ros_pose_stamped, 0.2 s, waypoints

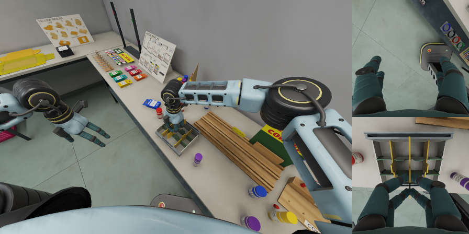R 443 68 112, 0 -1 -100, -58 -81 1, 0, tips 19 -8 130, 19 6 130, -19 4 131, -19 -7 131. L 299 388 181, 0 0 -100, 0 -100 0, 112, tips 19 66 131, 19 -66 131, -19 -66 131, -19 66 131. Base. Camera 128 14 597, 62 9 -78, 15 -99 0
right_pose: {position: {x: 0.4435, y: 0.0683, z: 0.1124}, orientation: {x: 0.952, y: -0.307, z: 0.002, w: 0.007}}
right_gripper: {position: 0.0000}
right_thumb: {thumb_x: 0.0186, thumb_y: -0.0076, thumb_z: 0.1300}
right_index: {index_x: 0.0186, index_y: 0.0060, index_z: 0.1304}
right_middle: {middle_x: -0.0186, middle_y: 0.0037, middle_z: 0.1308}
right_ring: {ring_x: -0.0186, ring_y: -0.0066, ring_z: 0.1309}
left_pose: {position: {x: 0.2988, y: 0.3884, z: 0.1806}, orientation: {x: 1.000, y: 0.000, z: -0.001, w: 0.001}}
left_gripper: {position: 0.1117}
left_thumb: {thumb_x: 0.0186, thumb_y: 0.0661, thumb_z: 0.1310}
left_index: {index_x: 0.0186, index_y: -0.0661, index_z: 0.1310}
left_middle: {middle_x: -0.0186, middle_y: -0.0661, middle_z: 0.1310}
left_ring: {ring_x: -0.0186, ring_y: 0.0661, ring_z: 0.1310}
base: {forward: 0.0000, left: 0.0000, turn_left: 0.000}

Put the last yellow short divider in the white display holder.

right_pose: {position: {x: 0.4439, y: 0.0698, z: 0.1052}, orientation: {x: 0.950, y: -0.311, z: -0.004, w: 0.001}}
right_gripper: {position: 0.0010}
right_thumb: {thumb_x: 0.0186, thumb_y: 0.0030, thumb_z: 0.1251}
right_index: {index_x: 0.0186, index_y: -0.0111, index_z: 0.1212}
right_middle: {middle_x: -0.0186, middle_y: -0.0155, middle_z: 0.1197}
right_ring: {ring_x: -0.0186, ring_y: 0.0127, ring_z: 0.1204}
left_pose: {position: {x: 0.2987, y: 0.3884, z: 0.1805}, orientation: {x: 1.000, y: 0.000, z: -0.001, w: 0.000}}
base: {forward: 0.0005, left: 0.0001, turn_left: 0.001}
